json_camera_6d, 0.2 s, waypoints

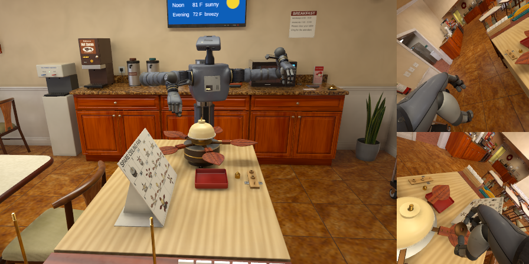R -110 -83 1493, 1 95 31, 26 30 -92, 17, tips 17 24 107, 17 68 108, 6 45 63, -10 43 56, -22 42 51. L 561 -319 1746, 6 99 15, -24 -13 96, 54, tips 14 -12 124, 24 -81 125, 6 -81 125, -10 -40 66, -21 -39 60. Base. Camera 1437, -1 -95 -32
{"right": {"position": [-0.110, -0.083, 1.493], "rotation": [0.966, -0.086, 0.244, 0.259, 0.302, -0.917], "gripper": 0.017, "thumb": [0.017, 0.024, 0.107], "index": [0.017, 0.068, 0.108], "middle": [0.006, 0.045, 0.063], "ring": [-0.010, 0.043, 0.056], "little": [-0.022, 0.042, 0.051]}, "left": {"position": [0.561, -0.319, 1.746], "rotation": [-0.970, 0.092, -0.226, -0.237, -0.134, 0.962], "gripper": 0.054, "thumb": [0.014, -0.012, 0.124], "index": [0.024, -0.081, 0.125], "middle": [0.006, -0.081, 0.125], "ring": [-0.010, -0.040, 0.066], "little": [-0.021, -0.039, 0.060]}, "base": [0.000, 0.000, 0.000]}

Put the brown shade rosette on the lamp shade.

{"right": {"position": [-0.054, -0.089, 1.512], "rotation": [0.943, -0.118, 0.312, 0.334, 0.296, -0.895], "gripper": 0.002, "thumb": [0.016, 0.030, 0.104], "index": [0.018, 0.060, 0.105], "middle": [0.006, 0.045, 0.063], "ring": [-0.010, 0.043, 0.055], "little": [-0.021, 0.042, 0.051]}, "left": {"position": [0.561, -0.319, 1.747], "rotation": [-0.970, 0.092, -0.226, -0.237, -0.133, 0.962], "gripper": 0.054, "thumb": [0.014, -0.011, 0.124], "index": [0.023, -0.081, 0.125], "middle": [0.006, -0.082, 0.125], "ring": [-0.010, -0.040, 0.065], "little": [-0.021, -0.039, 0.060]}, "base": [0.000, 0.000, 0.000]}
